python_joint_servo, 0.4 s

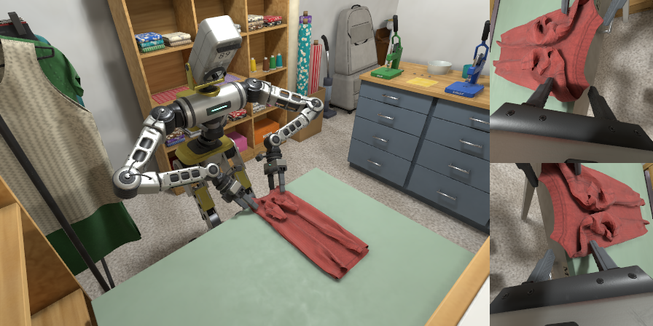R joints 67 52 -101 131 -164 53 4, 398 -83 778, 59 41 -70, 76 0 64, 68. L joints 64 47 -98 131 -163 58 4, 396 59 779, 58 -41 -70, -77 0 -64, 67. Torso joints 322. Base. Camera 1031 -527 1523, -68 47 -57, 60 79 -7
right.servo_j([1.163, 0.908, -1.770, 2.295, -2.859, 0.930, 0.065])
right.gripper.move(0.068)
left.servo_j([1.118, 0.822, -1.715, 2.279, -2.849, 1.005, 0.066])
left.gripper.move(0.067)
torso.move(0.322)
base.move(0.000, 0.000, 0.000)

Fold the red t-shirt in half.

right.servo_j([1.050, 0.915, -1.667, 2.284, -2.864, 0.936, -0.003])
left.servo_j([0.944, 0.829, -1.549, 2.268, -2.850, 1.026, -0.055])
left.gripper.move(0.064)
